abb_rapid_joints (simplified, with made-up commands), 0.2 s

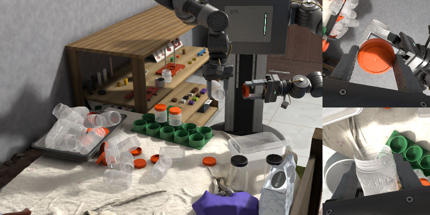R joints 116 11 -119 101 -62 21 -24, 512 -105 263, -1 0 -100, 38 -92 0, 54. L joints 64 43 -101 117 16 4 166, 480 10 268, 26 -97 0, 26 7 96, 55. Torso joints 497. Base. Camera 1983 2 923, -88 -20 -44, -20 98 -5
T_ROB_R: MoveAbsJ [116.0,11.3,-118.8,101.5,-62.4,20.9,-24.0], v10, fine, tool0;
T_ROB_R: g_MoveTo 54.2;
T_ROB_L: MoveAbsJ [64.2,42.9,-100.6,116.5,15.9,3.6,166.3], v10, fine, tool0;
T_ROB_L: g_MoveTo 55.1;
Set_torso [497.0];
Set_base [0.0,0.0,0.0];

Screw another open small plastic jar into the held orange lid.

T_ROB_R: MoveAbsJ [118.0,10.6,-122.2,102.2,-58.2,21.7,-51.3], v80, fine, tool0;
T_ROB_R: g_MoveTo 44.4;
T_ROB_L: MoveAbsJ [64.1,40.9,-100.2,115.6,15.7,2.5,166.4], v60, fine, tool0;
T_ROB_L: g_MoveTo 45.1;
Set_base [0.1,0.0,0.0];
